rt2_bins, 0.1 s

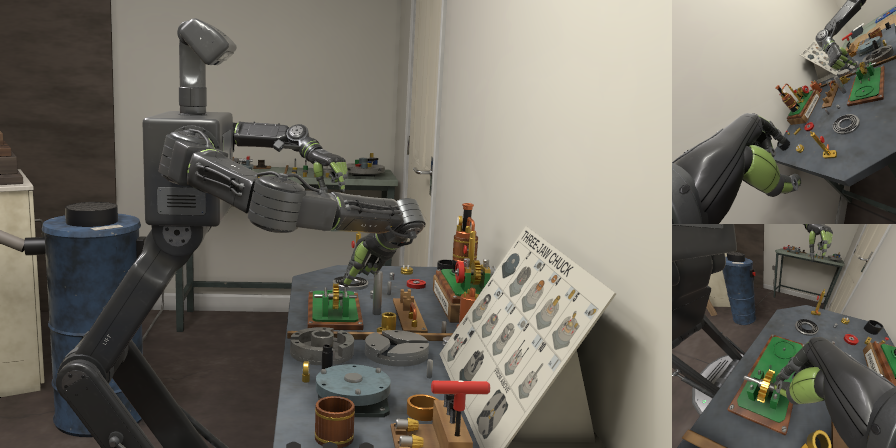R 385 -204 99, -48 3 -88, 0 100 3, 0, tips 15 40 125, 17 51 126, 7 44 74, -10 40 66, -21 39 59. L 366 333 206, 27 -31 -91, -61 68 -41, 35, tips 15 -13 125, 15 -81 126, 6 -43 74, -10 -40 66, -21 -39 60. Base. Camera 305 -1729 546, 3 98 -21, 100 -3 3

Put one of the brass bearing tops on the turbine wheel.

0 128 128 128 128 128 128 255 128 128 128 128 128 128 128 128 128 128 128 128 128 128 128 128 128 128 128 128 128 164 128 128 128 128 128 128 128 128 128 128 128 128 128 128 128 128 128 128
